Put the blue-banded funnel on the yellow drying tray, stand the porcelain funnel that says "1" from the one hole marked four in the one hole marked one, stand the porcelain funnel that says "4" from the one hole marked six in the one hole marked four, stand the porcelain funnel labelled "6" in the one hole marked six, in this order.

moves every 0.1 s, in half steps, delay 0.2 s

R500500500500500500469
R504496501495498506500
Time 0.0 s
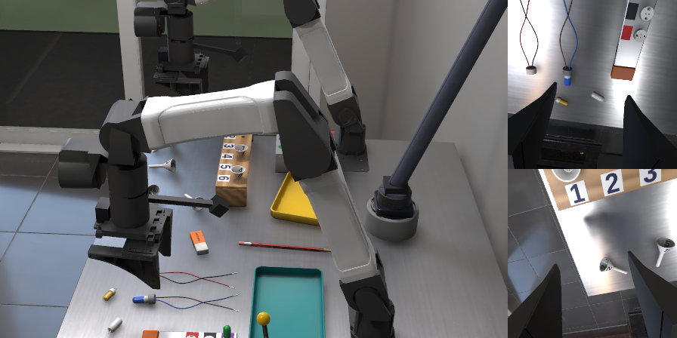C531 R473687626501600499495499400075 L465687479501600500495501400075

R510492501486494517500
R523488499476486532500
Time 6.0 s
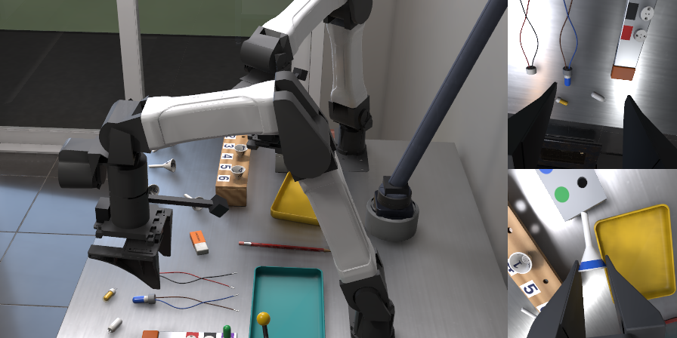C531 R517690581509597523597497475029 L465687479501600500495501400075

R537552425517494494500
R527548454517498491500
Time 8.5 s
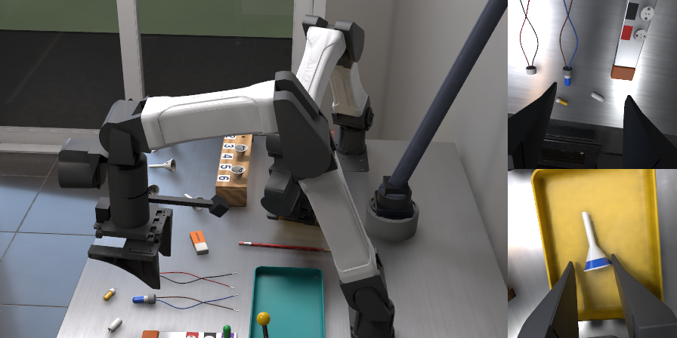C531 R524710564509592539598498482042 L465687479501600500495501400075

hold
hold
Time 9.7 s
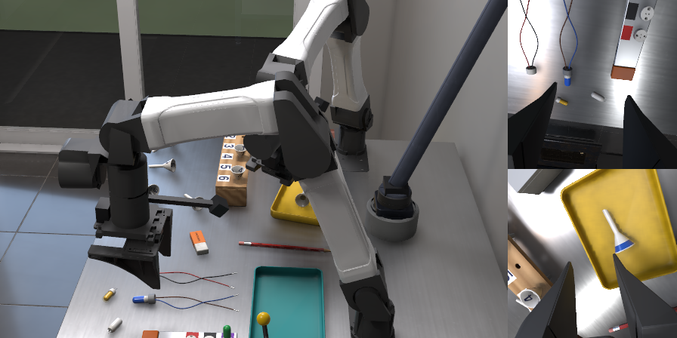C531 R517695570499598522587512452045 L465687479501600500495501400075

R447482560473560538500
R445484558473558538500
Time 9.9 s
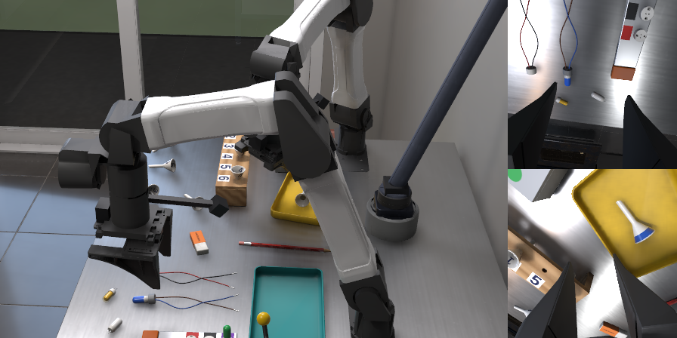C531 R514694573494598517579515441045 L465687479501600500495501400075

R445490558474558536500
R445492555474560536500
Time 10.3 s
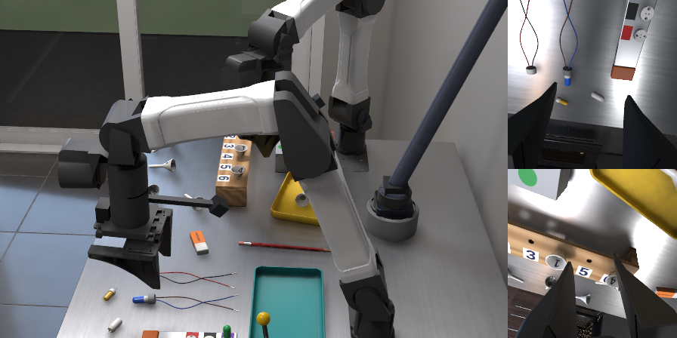C531 R504692582476597505551517415045 L465687479501600500495501400075

R459502544474552533500
R470502535478544529500
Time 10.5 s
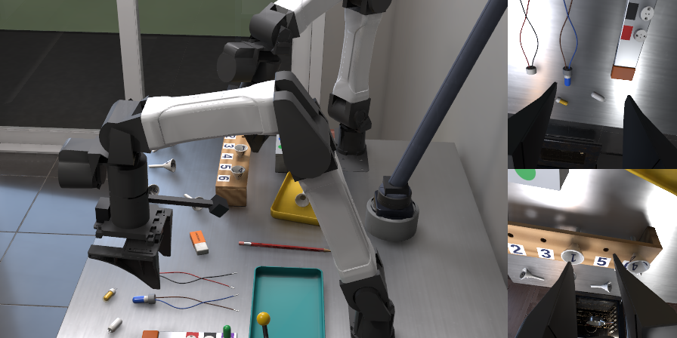C531 R498691588465594502529513405045 L465687479501600500495501400075

R481502523485534522500
R488502516491524516500
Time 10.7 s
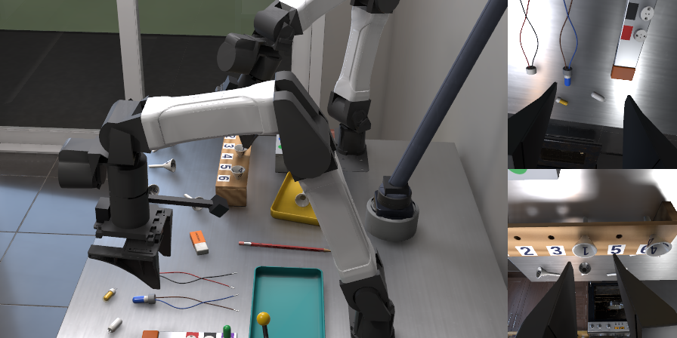C531 R496691591459591502517509402045 L465687479501600500495501400075

R492502509493516510500
hold
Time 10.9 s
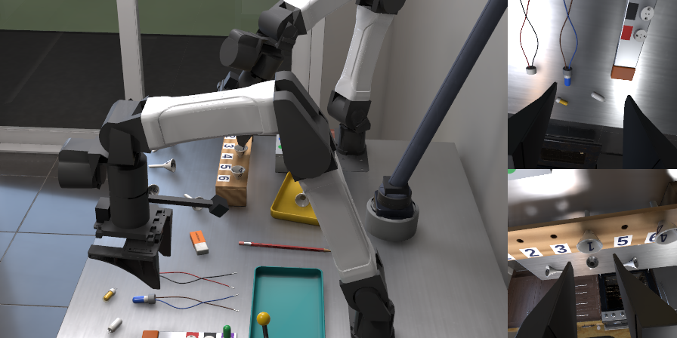C531 R494691592453588501506505400045 L465687479501600500495501400075

hold
hold
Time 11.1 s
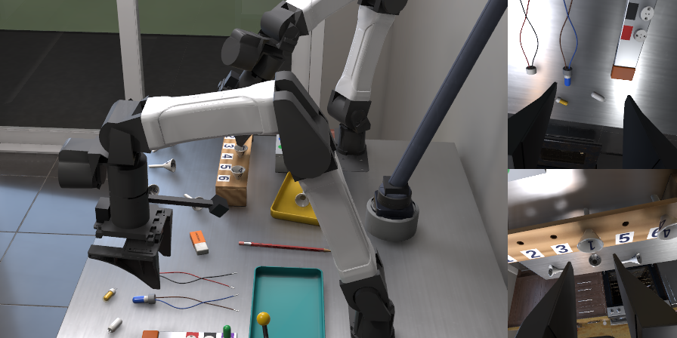C531 R493692593450587502501502400045 L465687479501600500495501400075

R500530503500502497500
R500558500498502496500
R501562499500502494500
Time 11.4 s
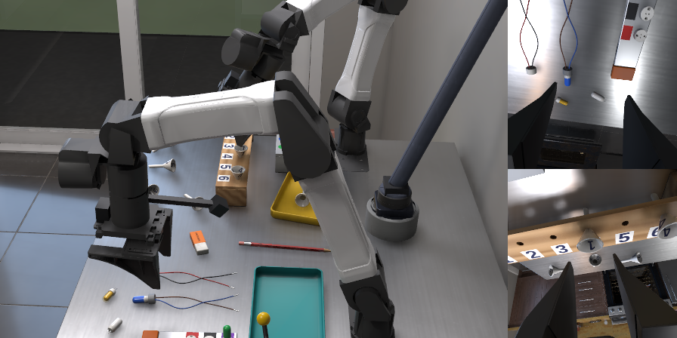C531 R493692593450587502500502400045 L465687479501600500495501400075

R501546499
R500524500
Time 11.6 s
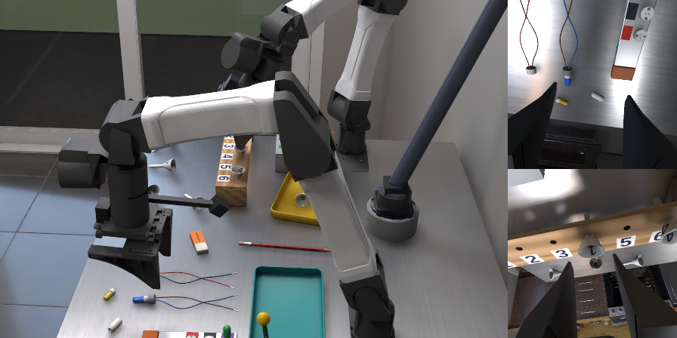C531 R493695593451587501500502400045 L465687479501600500495501400075

hold
hold
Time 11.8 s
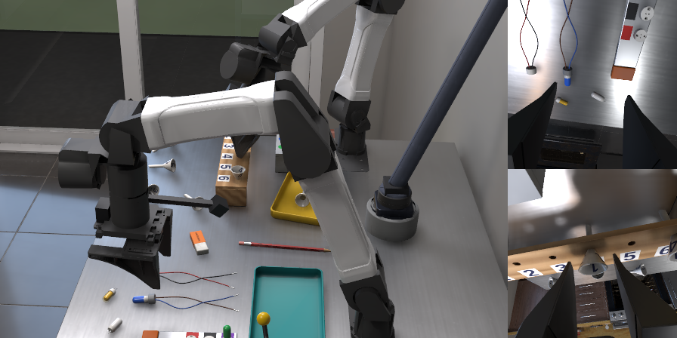C531 R493699593452588502500502400045 L465687479501600500495501400075

R501510501500500497481
hold
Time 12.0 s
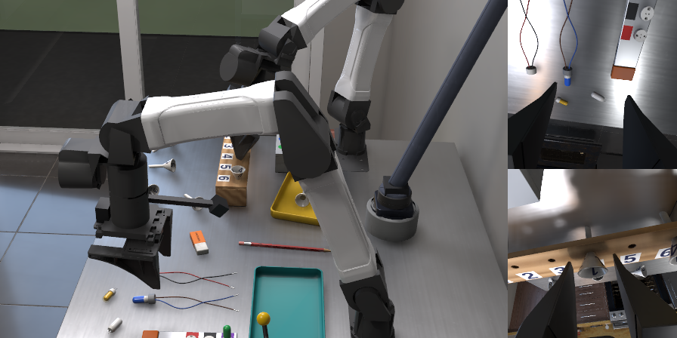C531 R493700593451587502500502400045 L465687479501600500495501400075

hold
R501508501500502500494
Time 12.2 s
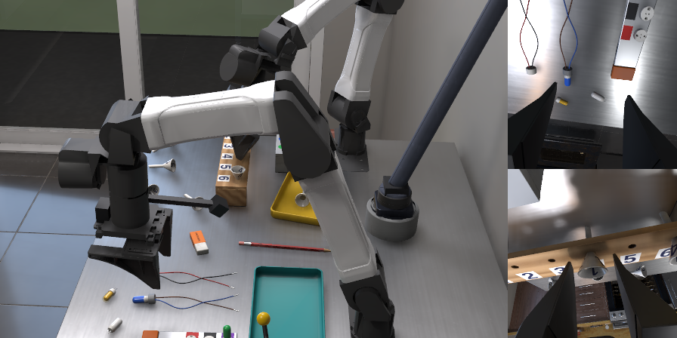C531 R493700593452587502500502400038 L465687479501600500495501400075

hold
hold
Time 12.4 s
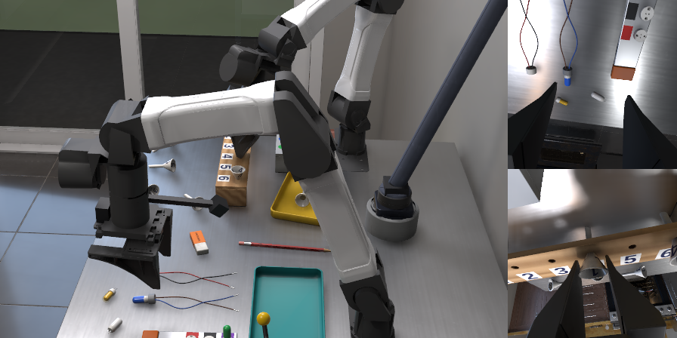C531 R493700593452588502500502400029 L465687479501600500495501400075

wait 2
R499490499
R494474497499500501500
R494456497
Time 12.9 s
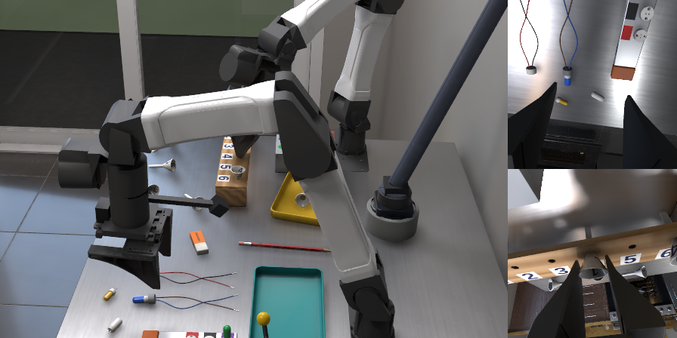C531 R493700593452587502500502400029 L465687479501600500495501400075

R493444496497500503500
R496434499
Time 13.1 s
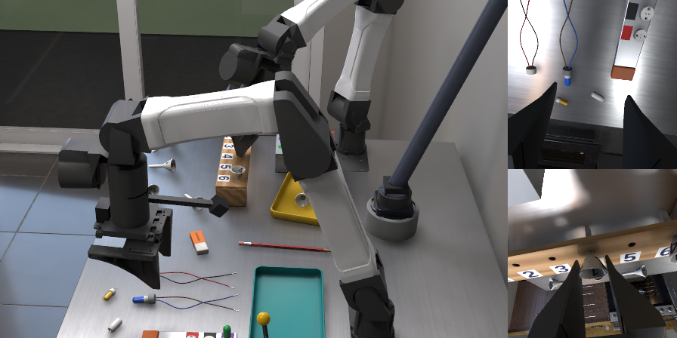C531 R493699593452588502500502400029 L465687479501600500495501400075

R499432501
R502440521
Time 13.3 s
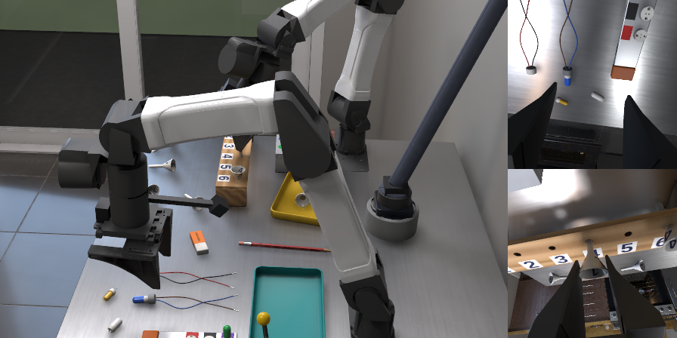C531 R493696593452588502500502400029 L465687479501600500495501400075

R506456547497498500500
R511476579498498496500
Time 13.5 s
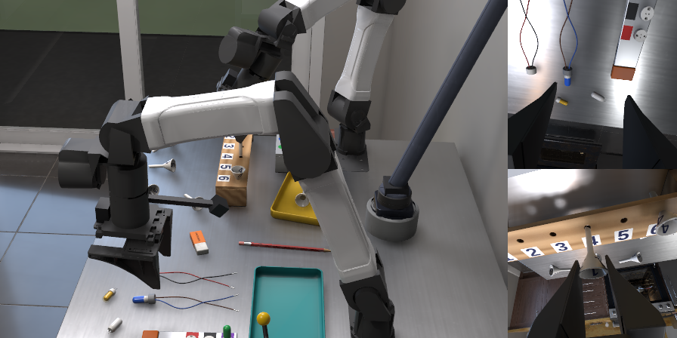C531 R493689593451587502500502400029 L465687479501600500495501400075

R513488600498498496500
R509498613
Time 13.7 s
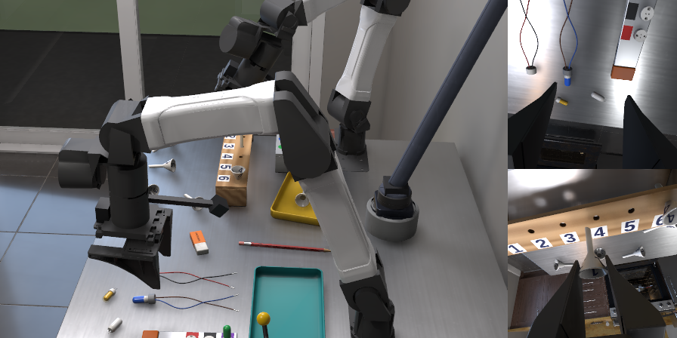C531 R494687598452588501500502400029 L465687479501600500495501400075

R508508614497500500500
R506512599499498501500
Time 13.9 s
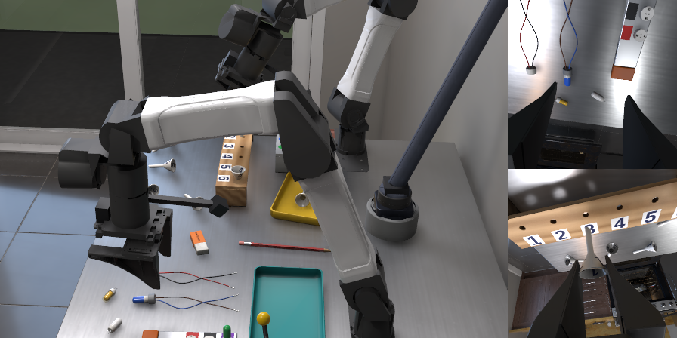C531 R493685606452588501500501400029 L465687479501600500495501400075

R504514578499498504500
R503512552
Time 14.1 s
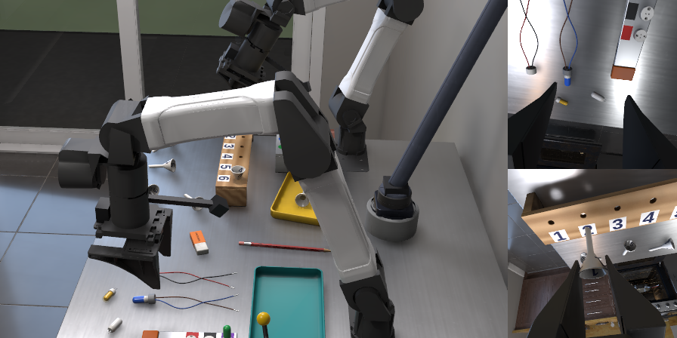C531 R494686616453588501500501400029 L465687479501600500495501400075

R502510530
hold
